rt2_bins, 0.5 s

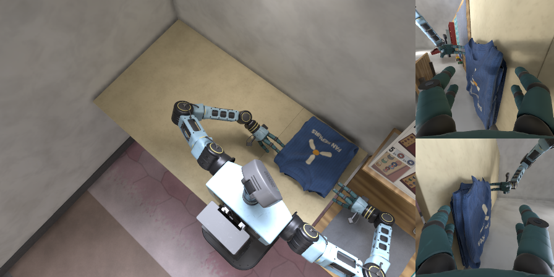R 381 -251 112, -4 96 -27, -1 27 96, 112, tips 19 -66 131, 19 66 131, -19 66 131, -19 -66 131. L 362 106 94, 5 -89 -46, -3 46 -89, 101, tips 19 59 132, 19 -58 132, -19 -58 132, -19 59 132. Base. Camera -130 -108 1700, 18 29 -94, 69 -72 -9

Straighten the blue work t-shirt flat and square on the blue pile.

0 128 128 128 128 128 128 0 128 128 128 128 128 128 128 128 128 128 128 128 137 126 124 124 129 128 55 128 122 128 128 133 128 128 133 128 128 123 128 128 128 128
